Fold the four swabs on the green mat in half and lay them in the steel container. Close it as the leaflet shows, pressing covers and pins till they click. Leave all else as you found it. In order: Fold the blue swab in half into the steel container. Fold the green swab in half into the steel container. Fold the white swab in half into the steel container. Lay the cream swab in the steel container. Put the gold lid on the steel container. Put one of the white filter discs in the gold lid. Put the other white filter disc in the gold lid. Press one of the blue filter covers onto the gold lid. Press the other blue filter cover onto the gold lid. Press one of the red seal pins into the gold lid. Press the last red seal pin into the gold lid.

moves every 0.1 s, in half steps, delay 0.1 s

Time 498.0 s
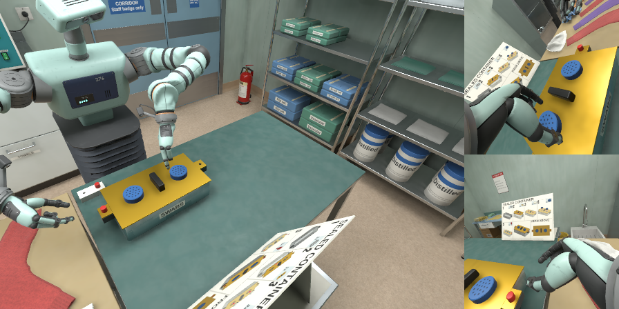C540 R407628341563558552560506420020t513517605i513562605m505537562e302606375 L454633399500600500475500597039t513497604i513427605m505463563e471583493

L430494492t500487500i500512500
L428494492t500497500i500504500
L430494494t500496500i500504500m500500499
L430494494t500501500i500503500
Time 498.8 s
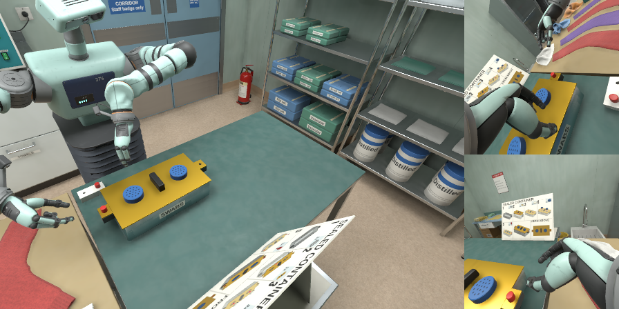C540 R407628341563558552560506420020t513517605i513562605m505537562e302606375 L422632395500600500474500597020t513484605i513440605m505463562e460577479

L436510495t500498500
L440518496i500499500
L444526496
L446536497
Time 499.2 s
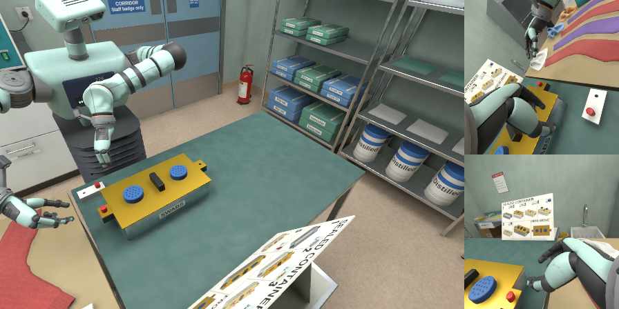C540 R407628341563558552560506420020t513517605i513562605m505537562e302606375 L408636393500600500474500597018t513482605i513440606m505463563e452576472

L452542498
L460538499
L468530498
L478520500
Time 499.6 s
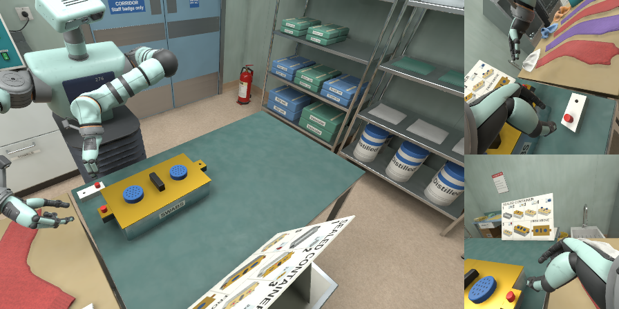C540 R407628341563558552560506420020t513517605i513562605m505537562e302606375 L398645392500600500474500597017t513482605i513440606m505463563e445580465

L485512504
L493504503
hold
hold
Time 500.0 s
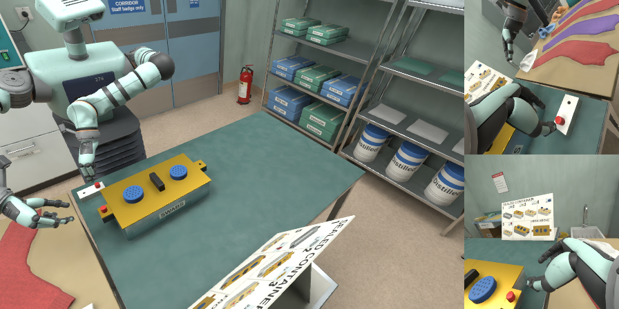C540 R407628341563558552560506420020t513517605i513562605m505537562e302606375 L395648391500600500474500597017t513482605i513440606m505463563e443582463

hold
L501500504
L501506504
L500508502
L500508502
L500508502
